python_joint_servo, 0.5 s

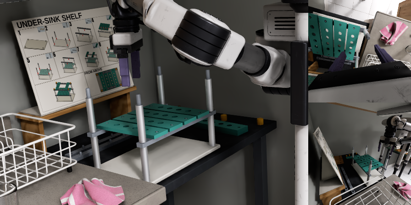R joints -95 110 65 115 61 101 125, 569 200 1151, 2 1 -100, -46 89 0, 86. Torso joints 661. Base. Camera -320 1098 1406, 65 -72 -25, -75 -65 -9
arm.servo_j([-1.661, 1.927, 1.136, 2.009, 1.069, 1.766, 2.184])
arm.gripper.move(0.086)
torso.move(0.661)
base.move(0.000, 0.000, 0.000)

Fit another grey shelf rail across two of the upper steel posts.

arm.servo_j([-1.347, 1.946, 1.262, 1.871, 1.200, 1.669, 2.211])
